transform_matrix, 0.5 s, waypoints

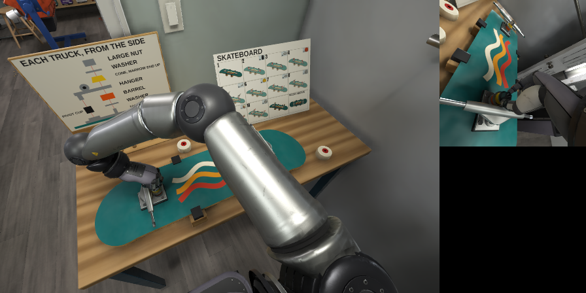R 437 28 125, 0 0 -100, -47 -89 0, 8, tips 13 25 104, 13 54 106, 6 38 52, -9 36 46. Base. Head -25 52. Camera 120 -32 635, 56 -26 -79, -42 -91 0
matrix: 0.885 -0.465 -0.004 0.437 -0.465 -0.885 0.002 0.028 -0.004 0.000 -1.000 0.125; gripper: 0.008; thumb: 0.013 0.025 0.104; index: 0.013 0.054 0.106; middle: 0.006 0.038 0.052; ring: -0.009 0.036 0.046
base: 0.000 0.000 0.000
head: -0.435 0.906

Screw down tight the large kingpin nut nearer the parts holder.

matrix: 0.783 0.623 -0.005 0.438 0.623 -0.783 -0.001 0.027 -0.004 -0.002 -1.000 0.126; gripper: 0.016; thumb: 0.013 0.020 0.104; index: 0.013 0.060 0.105; middle: 0.005 0.037 0.059; ring: -0.009 0.035 0.054
